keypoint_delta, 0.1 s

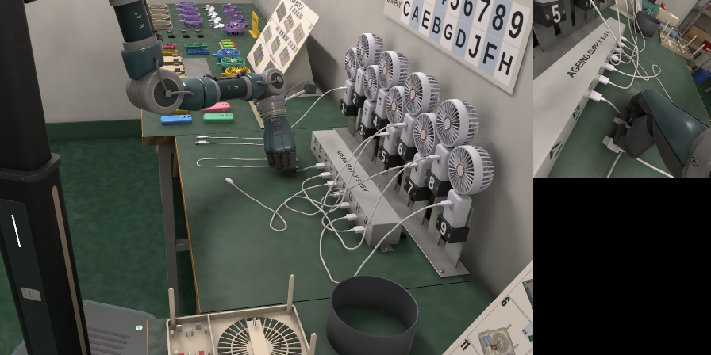R 93 671 1190, 23 97 9, 8 7 -99, 1, tips 18 34 106, 19 57 108, 6 43 73, -10 40 66, -22 39 59. Base. Camera 1470, 2 51 86, 100 -4 0

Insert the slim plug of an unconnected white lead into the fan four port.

R500498500500501496500500505t501503499i501496498m500500498r500500498l501500498 B500500500
